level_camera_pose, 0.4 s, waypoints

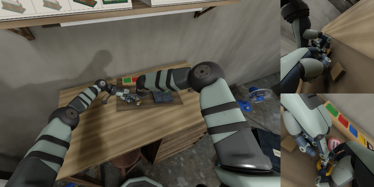R -14 575 453, -10 99 -13, 4 13 99, 17, tips 14 20 90, 14 61 91, 5 37 55, -8 36 49. L -71 586 462, 31 95 3, -95 31 -4, 0, tips 27 -65 79, 24 -95 101, 5 -34 54, -8 -32 49. Base. Head -8 48. Camera 591, 0 74 67, 100 0 0
R496644363490599487504513599017t500500500i500500500m500500500r500500500 L482646366531595503405531496000t500500500i500500500m500500500r500500500 B500500500 E500500

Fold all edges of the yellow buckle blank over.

R496644363490598483505517598009t501503499i501496499m500499503r500499502 L482651365526597502404526496000i497532506m500500501
